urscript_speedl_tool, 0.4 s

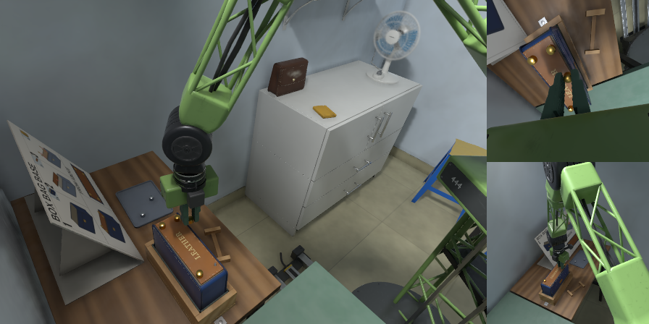R -71 554 463, -1 100 0, 89 0 47, 13. Base. Camera 730, 6 62 78, 100 -9 0

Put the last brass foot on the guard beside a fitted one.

speedl(in_tool([-0.164, 0.018, 0.001, -0.01, 0.00, -0.71]), a=5)
rq_move(255)
set_base([0.000, 0.000, 0.000])
